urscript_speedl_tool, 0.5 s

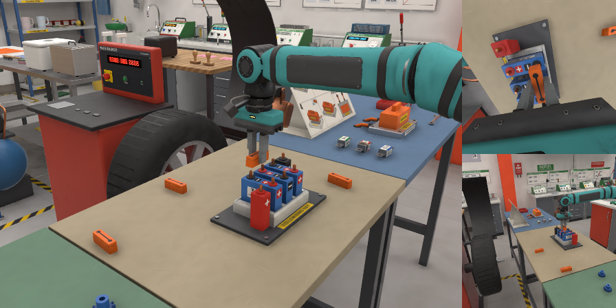R 65 379 931, 0 100 0, -78 0 63, 19. Camera 528, 0 37 93, 100 0 0

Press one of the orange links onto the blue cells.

speedl(in_tool([0.000, 0.001, 0.006, 0.00, 0.00, 0.00]), a=5)
rq_move(255)
